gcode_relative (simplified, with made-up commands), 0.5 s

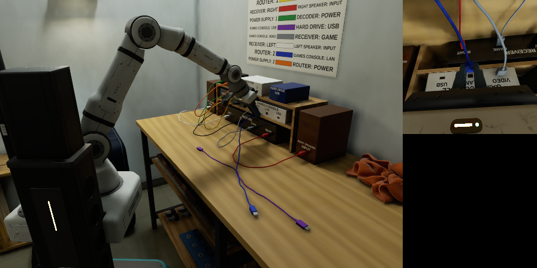R 398 -586 140, 28 -51 -81, 87 48 0, 14. Base. Camera -763 -423 491, 93 6 -36, 5 -100 -3

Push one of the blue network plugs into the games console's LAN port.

G91 G1 X9.4 Y-23.0 Z0.7 A0.4 B-0.2 C0.0 S0.0
